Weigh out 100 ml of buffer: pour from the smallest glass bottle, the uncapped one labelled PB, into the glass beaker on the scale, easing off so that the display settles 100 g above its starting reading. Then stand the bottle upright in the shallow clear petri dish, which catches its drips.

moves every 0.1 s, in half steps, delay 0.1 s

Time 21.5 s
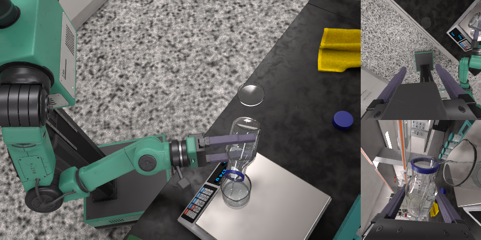C562 R514689325599506508494599491069e384702309 L466637405500600500512500401080e414595453

hold
hold
hold
hold
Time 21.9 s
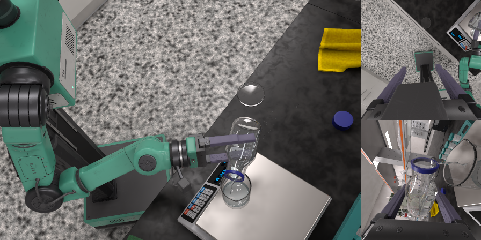C562 R514689325599506508494599491069e384702309 L466637405500600500512500401080e414595453

hold
hold
R496496501501500497500
hold
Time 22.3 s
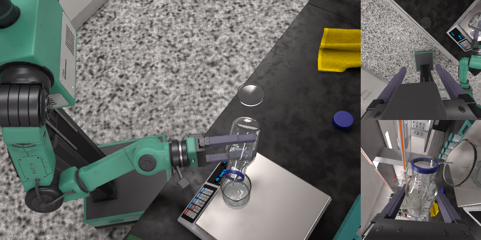C562 R514688325599506508495599491069e384702309 L466637405500600500512500401080e414595453

R496494501502500499500
R498494501502500499500
R498496501502500499500
R496496501502500499500
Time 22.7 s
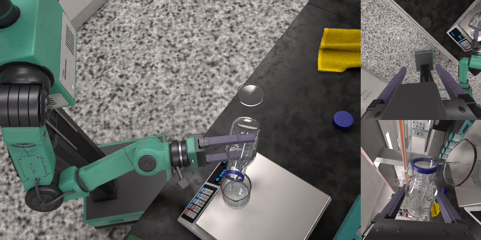C562 R514688324600505508495600493069e384702309 L466637405500600500512500401080e414595453

hold
hold
hold
hold
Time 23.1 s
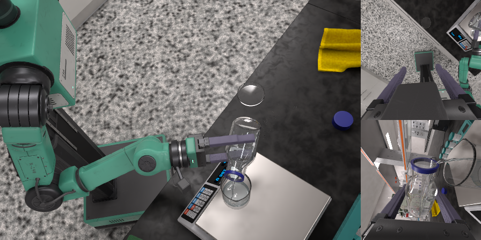C562 R514688324600505508495600493069e384702310 L466637405500600500512500401080e414595453

hold
hold
hold
hold
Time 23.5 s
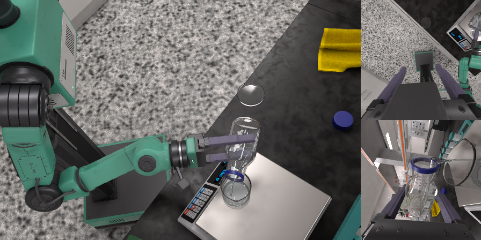C562 R514688324600505508495600493069e384702310 L466637405500600500512500401080e414595453

hold
hold
hold
hold
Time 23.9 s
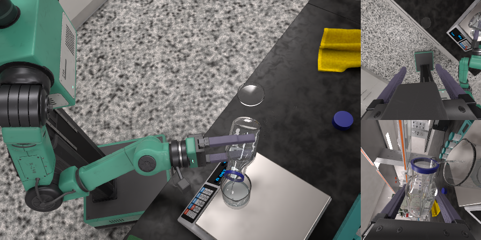C562 R514688324600505508495600493069e384702310 L466637405500600500512500401080e414595453

hold
hold
hold
hold
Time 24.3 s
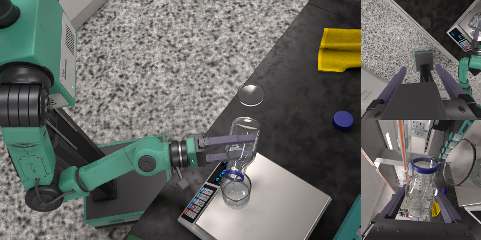C562 R514688324600505508495600493069e384702310 L466637405500600500512500401080e414595453

hold
hold
hold
R498496501502500499500
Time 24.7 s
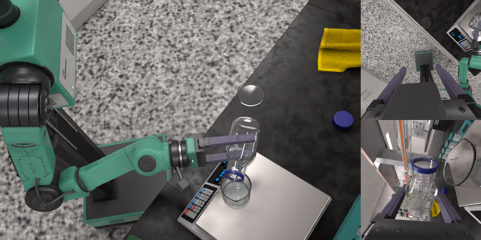C562 R514688324600505508495600493069e384702310 L466637405500600500512500401080e414595453

hold
hold
hold
hold
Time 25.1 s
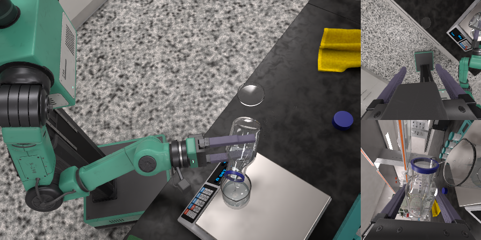C562 R514688324600505508495600494069e384702310 L466637405500600500512500401080e414595453

hold
hold
hold
hold
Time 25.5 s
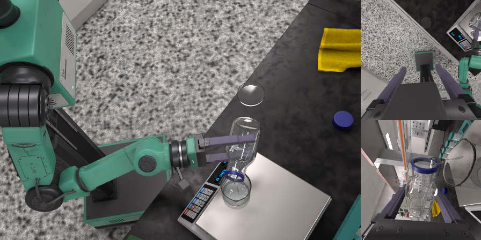C562 R514688324600505508495600494069e384702310 L466637405500600500512500401080e414595453

hold
hold
R497498503496500499500
R497502503490500501500
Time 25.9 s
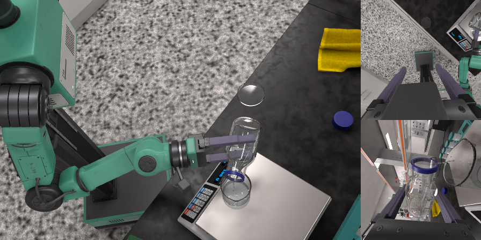C562 R514688324600505508495600493069e384702310 L466637405500600500512500401080e414595453

R497504503483500506500
R497506503477500508500
R497508505475500508500
R497510505473500509500
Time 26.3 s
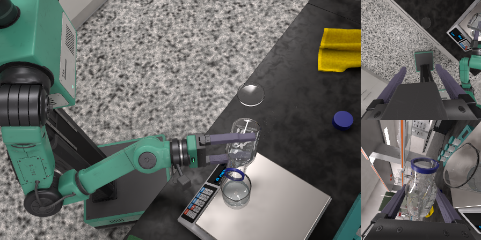C562 R514690325599510507491598480069e385701306 L466637405500600500512500401080e414595453

R499508509475500508500
R499506511479498505500
R501500508
R499498504496500501500
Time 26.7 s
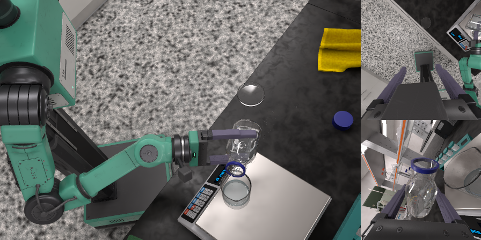C562 R515692326599516505487592463069e388698301 L466637405500600500512500401080e414595453

hold
hold
hold
hold
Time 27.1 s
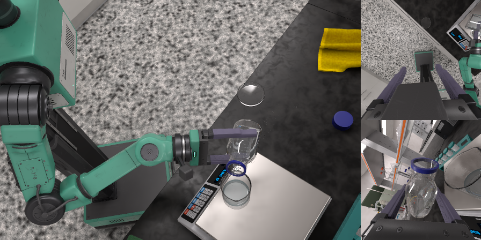C562 R515692326598517505486592463069e388698301 L466637405500600500512500401080e414595453

R495492497508500497500
R494488494515500495500
R494488494519500494500
R494488496518500492500
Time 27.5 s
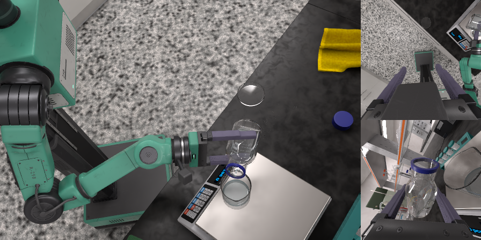C562 R514691325599515506488595470069e387698301 L466637405500600500512500401080e414595453

R495488497519500494500
R496490501517500494500
R498490501517502494500
R498490501517502494500
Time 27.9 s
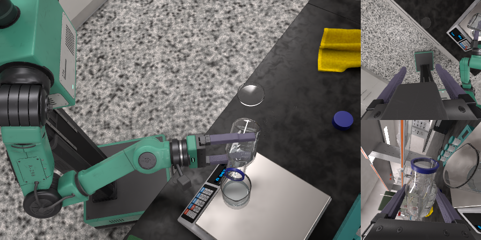C562 R514689325599509508493599485069e385701307 L466637405500600500512500401080e414595453

R496490501515500495500
R496492501511500496500
R496494499508500497500
hold
